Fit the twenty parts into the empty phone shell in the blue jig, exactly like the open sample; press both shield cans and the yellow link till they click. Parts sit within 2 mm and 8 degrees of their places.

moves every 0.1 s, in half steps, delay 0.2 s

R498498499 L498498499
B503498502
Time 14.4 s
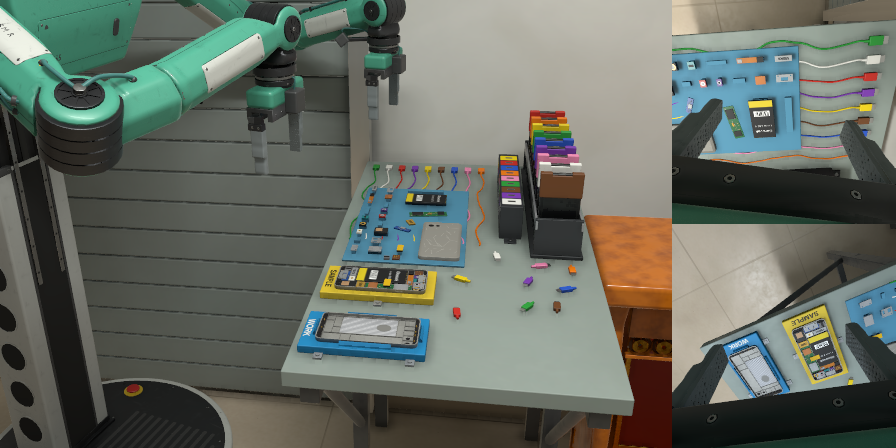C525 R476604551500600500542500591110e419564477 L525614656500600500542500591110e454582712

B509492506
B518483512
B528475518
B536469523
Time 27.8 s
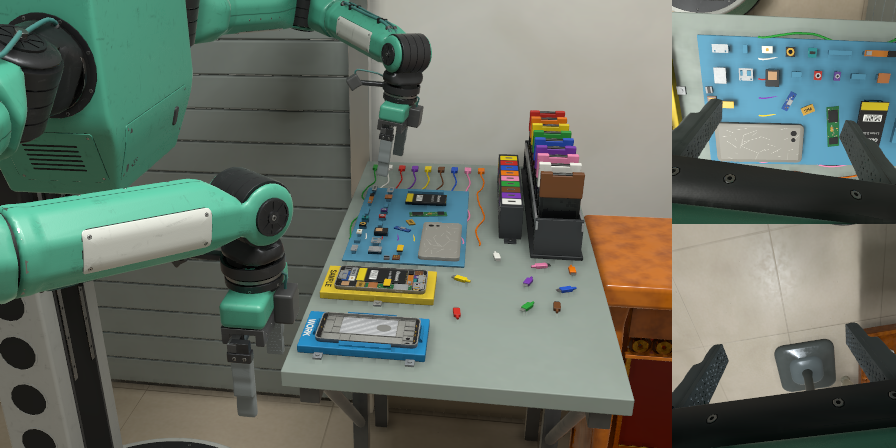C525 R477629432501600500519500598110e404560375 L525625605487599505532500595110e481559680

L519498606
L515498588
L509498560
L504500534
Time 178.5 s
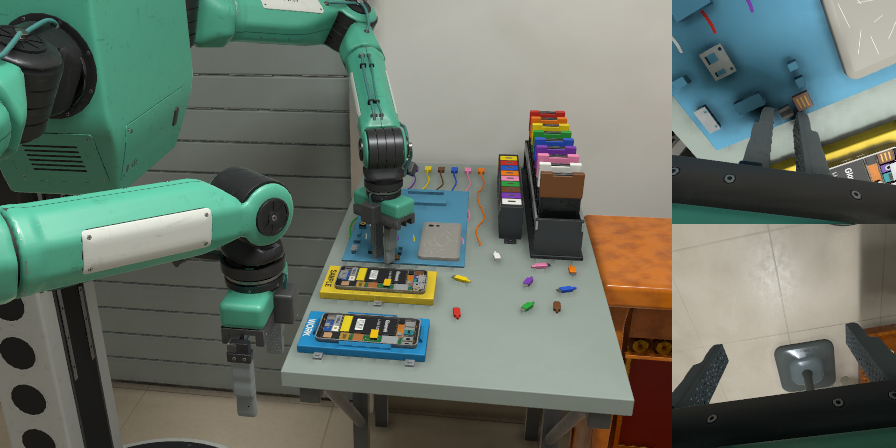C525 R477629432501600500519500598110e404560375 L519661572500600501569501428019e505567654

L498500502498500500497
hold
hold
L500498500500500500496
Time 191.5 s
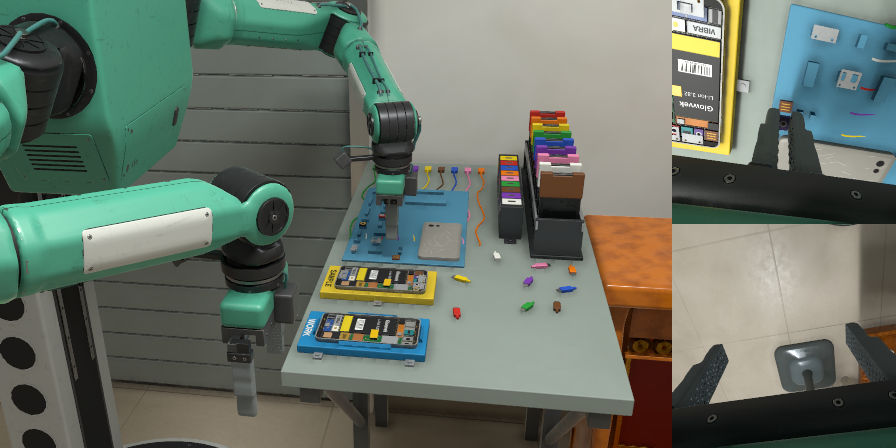C525 R477629433500600500519500598110e404560375 L523650569499600500517500599009e501570659

L501498382
L501498382e543516386
L501498382e537512384
L501500382e527516384
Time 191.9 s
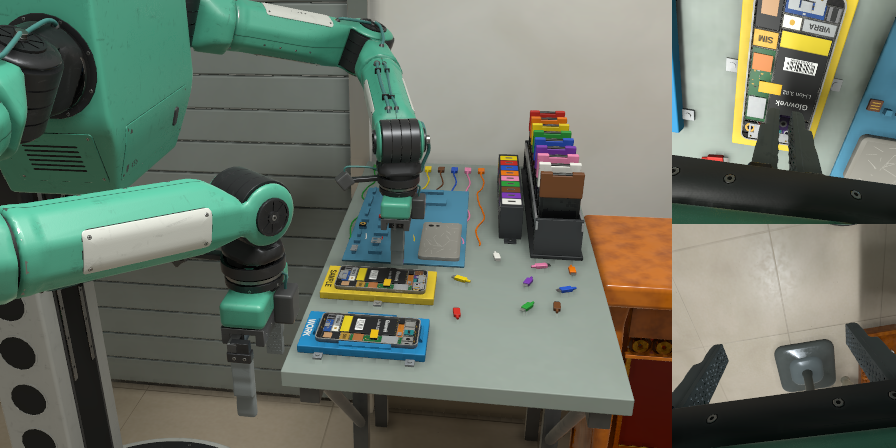C525 R477629432500600500519500598110e404560375 L524650544499600500517500599009e513576637

L501502384e519516386
L501508398
L499516416500502498500
L499524444
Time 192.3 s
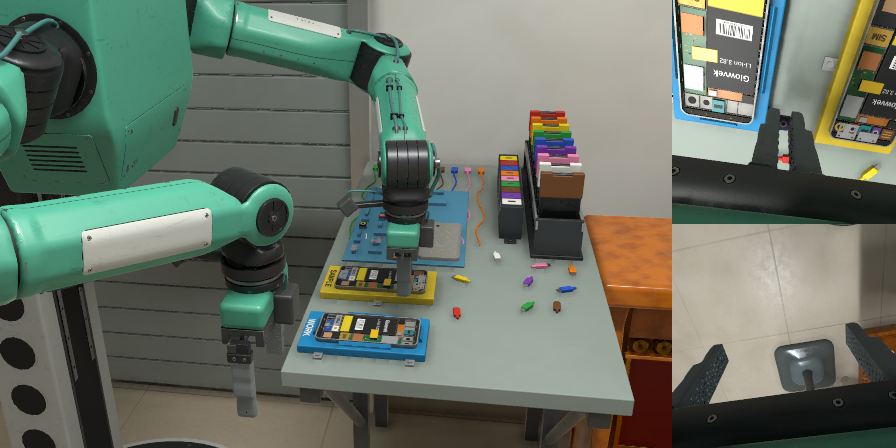C525 R477629432500600500519500598110e404560375 L525650518499600500517500599009e519578612

L498530468
L500520488498500500500
L500506498
hold
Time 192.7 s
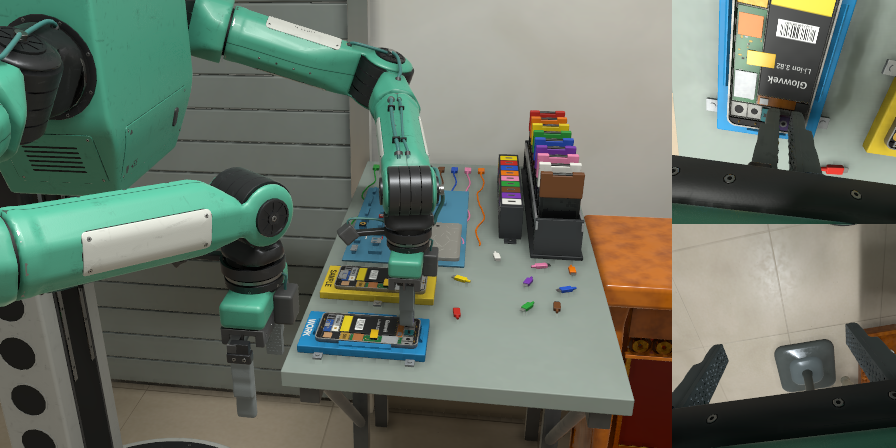C525 R477629432501600500519500598110e404560375 L525656507500600501518499598009e519582598

hold
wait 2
L498498504
L498498506
hold
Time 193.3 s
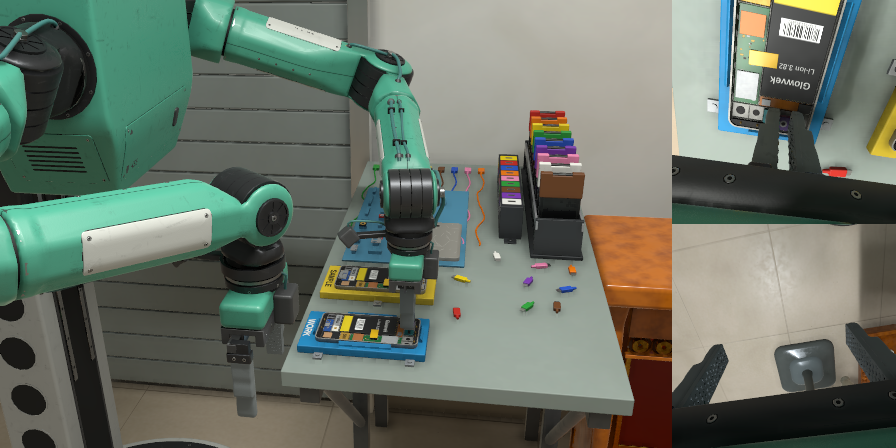C525 R477629432501600500519500598110e404560375 L525656507500600500518500598009e519583597

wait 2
L500500502
L500502500
L498504500
L498506502
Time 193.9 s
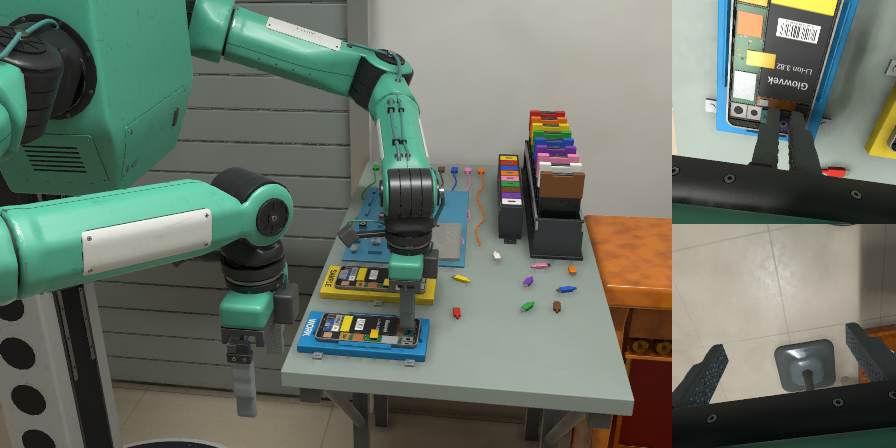C525 R477629432501600500519500598110e404560375 L525656507500600500518500598009e519583598

L498504502
hold
hold
hold
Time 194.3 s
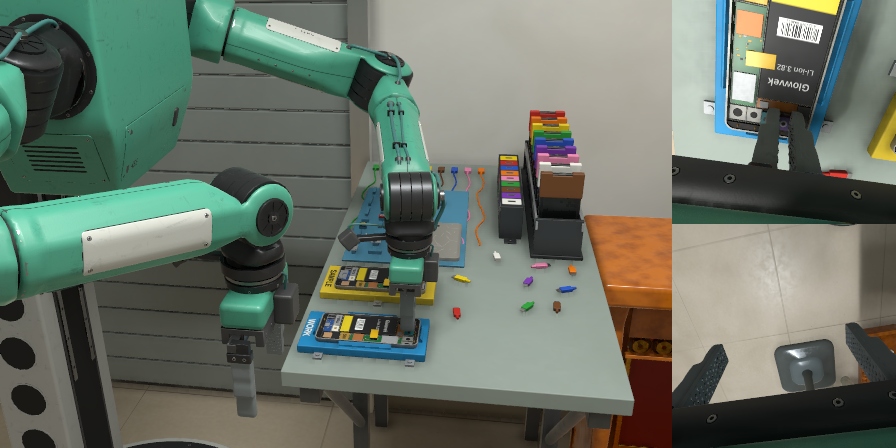C525 R477629432501600500519500598110e404560375 L525658507500600500518500598009e518584597

L498498502500500500504
hold
hold
hold
hold
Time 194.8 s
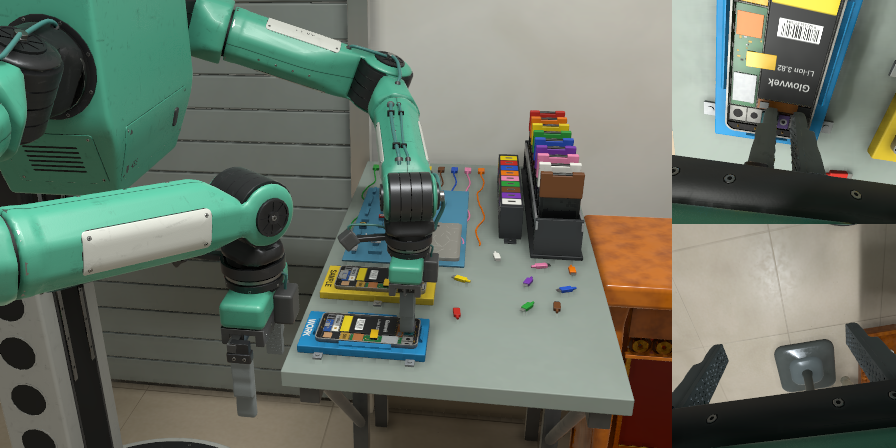C525 R477629432501600500519500598110e404560375 L525658507500600501518500598013e518584597

hold
L498492502
L498480502
L500478502
L500486502
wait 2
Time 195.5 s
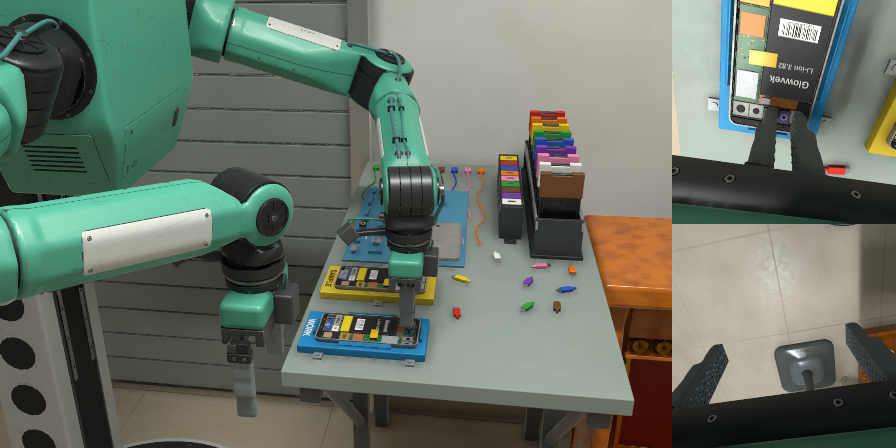C525 R477629432501600500519500598110e404560375 L525655507500600500518500598013e519583598

hold
L498486524500500500504e504488520
L498476548e506478544
L497474582
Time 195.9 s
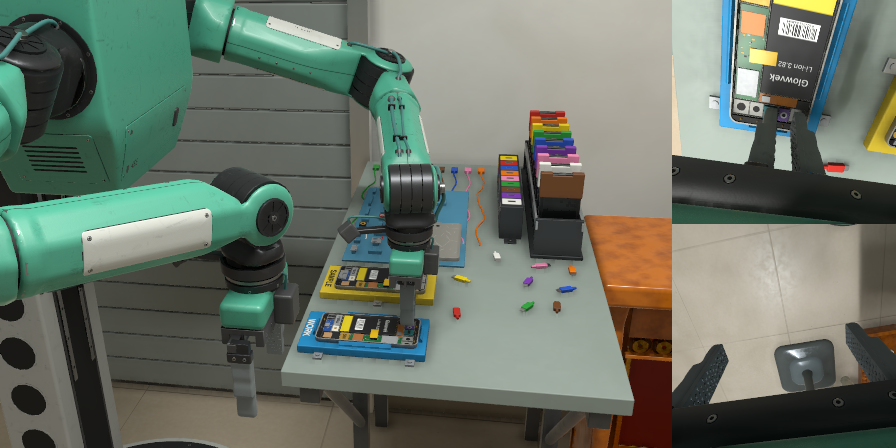C525 R477629432501600500519500598110e404560375 L525654507500600500518500598015e519582598

L493482606
L493490622
L493494628e475486618
L495498628500502500500e469478618
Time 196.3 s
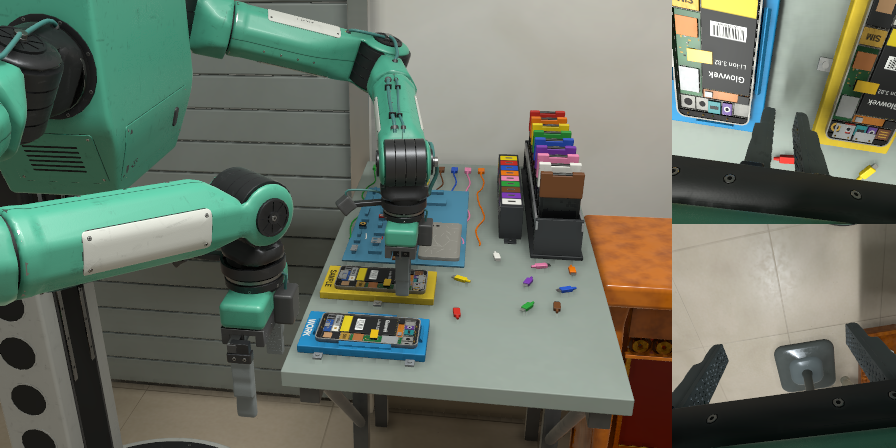C525 R477629432501600500519500598110e404560375 L524650526500600500518500598017e519578613

L495498626
L495498626
L493500628
L493500628e437474605
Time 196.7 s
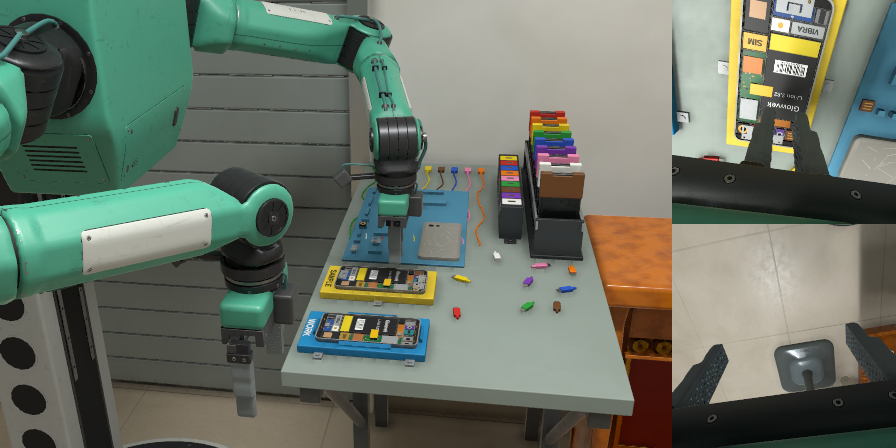C525 R477629432501600500519500598110e404560375 L523649552500600500519500598017e512575639

L495500628e431470599
L495498628e425472591
L493500628e419472587
L493500626e415468581
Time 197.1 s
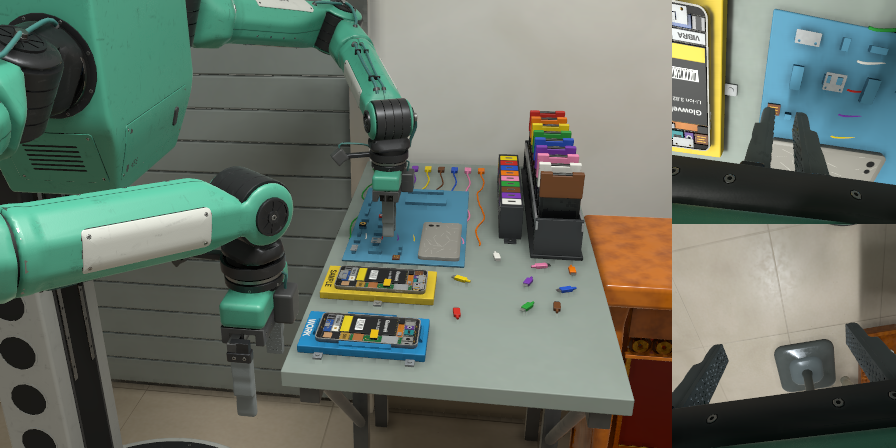C525 R477629433501600500519500598110e404560375 L522649580500600500519500598017e498569662

L495502624
L495510610
L495520592500502500500
L497530564
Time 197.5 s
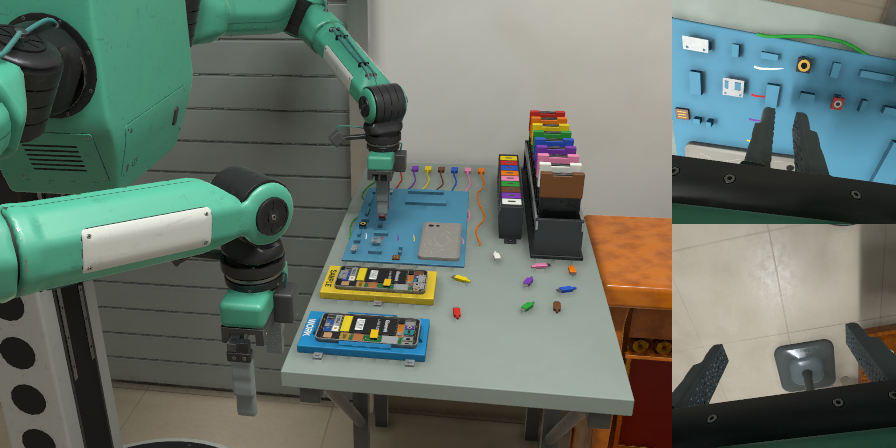C525 R477629433501600500519500598110e404560375 L521650606500600500519500598017e480563680

L500534538
L498524516
hold
hold
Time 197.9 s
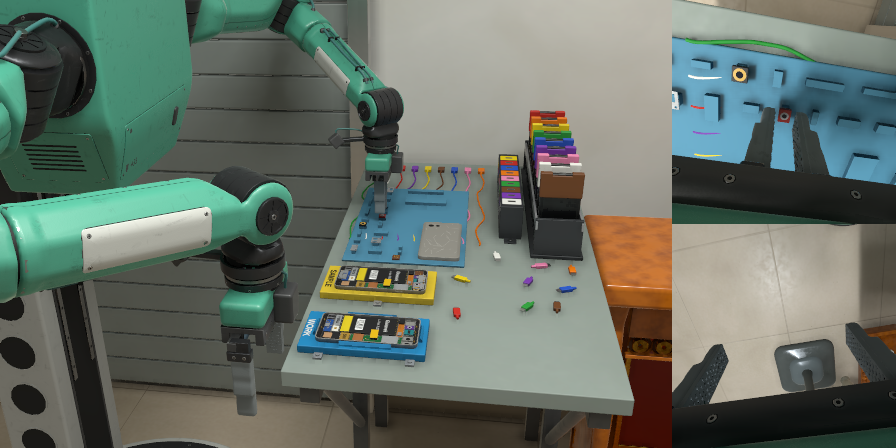C525 R477629433500600500519500598110e404560375 L520657618500600499520501598017e471562686

hold
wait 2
L500498496
hold
L498498498
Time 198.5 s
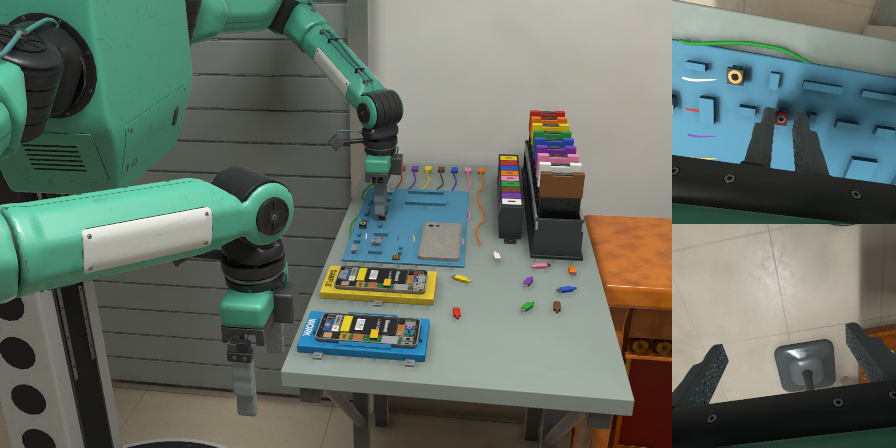C525 R477629433500600500519500598110e404560375 L520657618500600500519500598017e470562686

hold
hold
L498500500500498500500
L498502500500496500500
L498506500
